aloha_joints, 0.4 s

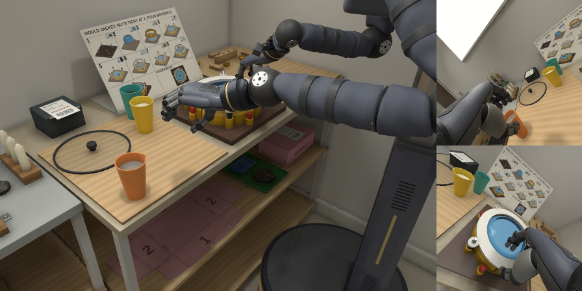R joints -2 4 -51 109 -34 -88 64, 377 -9 927, 4 1 -100, 96 -29 4, 42, tips 15 18 124, 24 76 126, 6 76 126, -10 40 66, -22 39 60. L joints -45 31 10 128 -19 -24 53, 374 354 999, 50 7 -87, -86 -11 -50, 44, tips 15 -18 124, 21 -76 125, 4 -77 125, -12 -77 121, -27 -78 109. Torso joints 886. Base. Camera -28 913 1396, 41 -72 -56, -87 -49 -1
[-0.785, 0.537, 0.168, 2.232, -0.339, -0.422, 0.928, 0.45, 0.015, -0.018, 0.124, 0.021, -0.076, 0.125, 0.004, -0.077, 0.125, -0.012, -0.077, 0.121, -0.027, -0.078, 0.109, -0.030, 0.064, -0.883, 1.902, -0.602, -1.531, 1.121, 0.44, 0.015, 0.018, 0.124, 0.024, 0.076, 0.126, 0.006, 0.076, 0.126, -0.010, 0.040, 0.066, -0.022, 0.039, 0.060, 0.886, 0.000, 0.000, 0.000]

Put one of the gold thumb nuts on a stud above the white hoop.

[-0.785, 0.537, 0.168, 2.233, -0.339, -0.422, 0.928, 0.46, 0.015, -0.018, 0.124, 0.021, -0.076, 0.125, 0.004, -0.077, 0.125, -0.012, -0.077, 0.121, -0.027, -0.079, 0.109, -0.029, 0.061, -0.883, 1.911, -0.601, -1.542, 1.114, 0.44, 0.015, 0.018, 0.124, 0.024, 0.076, 0.125, 0.006, 0.076, 0.126, -0.010, 0.040, 0.066, -0.021, 0.039, 0.060, 0.886, 0.000, 0.000, 0.000]
